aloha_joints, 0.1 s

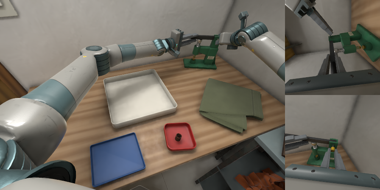R joints 80 20 -69 65 -135 49 34, 965 -97 188, 82 24 -53, 28 -96 0, 16. L joints 79 22 -89 56 -125 -9 -63, 970 43 192, 78 -63 -1, 0 0 -100, 21. Torso joints 615. Base. Head 22 47. Camera 132 30 539, 63 26 -74, 38 -93 0
[1.376, 0.381, -1.554, 0.981, -2.177, -0.165, -1.094, 0.16, 1.398, 0.347, -1.206, 1.133, -2.355, 0.862, 0.587, 0.12, 0.615, 0.000, 0.000, 0.000, 0.388, 0.820]

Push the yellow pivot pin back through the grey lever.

[1.373, 0.380, -1.550, 0.978, -2.177, -0.171, -1.096, 0.00, 1.406, 0.335, -1.207, 1.111, -2.349, 0.870, 0.583, 0.00, 0.615, 0.000, 0.000, 0.000, 0.388, 0.820]
